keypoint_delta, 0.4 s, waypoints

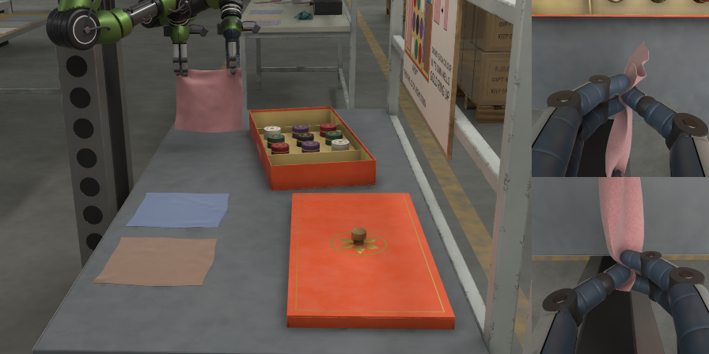R -257 426 2120, 0 100 0, 4 0 -100, 0, tips 0 0 143, 12 8 147, -12 13 143. L -105 424 2126, 1 100 -1, 3 -1 -100, 0, tips 0 9 145, 12 0 146, -12 -1 147. Base. Camera 1480, -1 34 94, 100 2 0

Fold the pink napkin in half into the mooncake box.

R558472530498500500500500500t500519487i500477489m500492497 L557471537502501498499501507t500475486i500519490m500520489 B500500500
